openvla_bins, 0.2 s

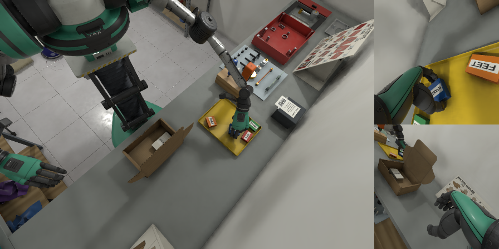R -464 163 609, 20 45 87, 93 20 -32, 53, tips 15 13 124, 21 81 125, 4 81 125, -12 81 122, -27 83 110. L 245 28 906, 10 42 90, 21 -90 39, 50, tips 15 -11 124, 23 -76 125, 6 -76 125, -10 -40 59, -21 -39 54. Base. Camera 1673, 6 -38 -92

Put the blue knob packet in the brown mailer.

128 128 128 128 128 128 141 128 128 128 128 128 128 128 128 128 128 128 128 128 128 128 129 126 123 128 128 128 93 128 128 128 128 128 128 128 128 128 128 128 128 128 128 128 128 128 128
